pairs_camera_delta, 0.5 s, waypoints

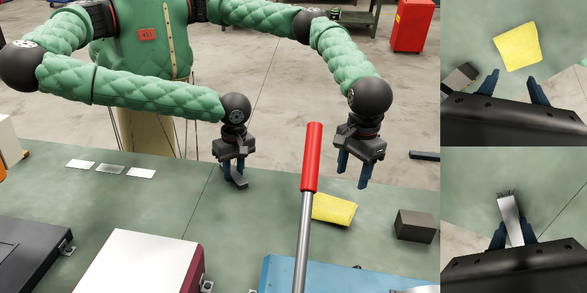R 38 80 1032, 1 84 54, -89 26 -38, 30. L 319 71 876, 2 84 54, -45 -48 75, 60. Camera 636, -2 -84 -54

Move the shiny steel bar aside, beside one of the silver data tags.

R: position x=-51 y=-24 z=-28 rotation rx=-0.2 ry=+5.2 rz=+3.6 grip=-30 | L: position x=-1 y=-2 z=+0 rotation rx=-0.6 ry=-17.9 rz=-11.3
